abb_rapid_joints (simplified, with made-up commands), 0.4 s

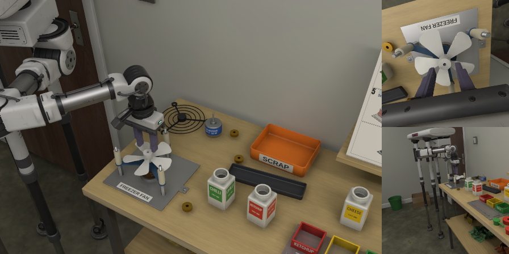R joints 95 97 -82 127 101 -92 -35, 565 -196 124, 0 1 -100, -92 38 0, 40. Torso joints 648. Base. Camera 883 -1124 998, -15 75 -64, 99 16 -5
MoveAbsJ [95.3,97.2,-81.9,126.7,100.8,-91.8,-35.3], v10, fine, tool0;
g_MoveTo 40.0;
Set_torso [647.6];
Set_base [0.0,0.0,0.0];

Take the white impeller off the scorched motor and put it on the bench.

MoveAbsJ [95.4,95.2,-85.7,127.3,96.6,-90.3,-34.6], v80, fine, tool0;
Set_base [-0.1,0.0,0.0];
